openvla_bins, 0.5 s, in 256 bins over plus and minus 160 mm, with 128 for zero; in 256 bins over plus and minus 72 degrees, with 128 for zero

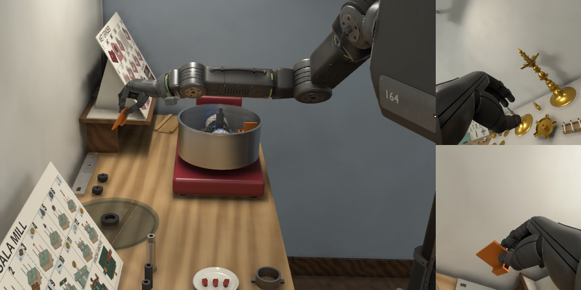R -239 -91 1414, -56 70 44, -79 -62 -2, 0, tips 13 33 105, 21 44 106, 5 44 105, -9 36 47, -18 35 43. L 112 285 585, -56 82 10, 72 42 56, 22, tips 12 -22 104, 18 -57 106, 3 -57 106, -11 -58 102, -23 -59 92. Base. Camera 795, 5 -91 -40

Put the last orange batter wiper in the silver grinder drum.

154 105 181 120 160 137 0 128 128 128 128 128 128 128 128 128 128 128 128 128 128 128 128 128 128 128 128 128 71 128 128 128 128 128 128 128 128 128 128 128 128 128 128 128 128 128 128
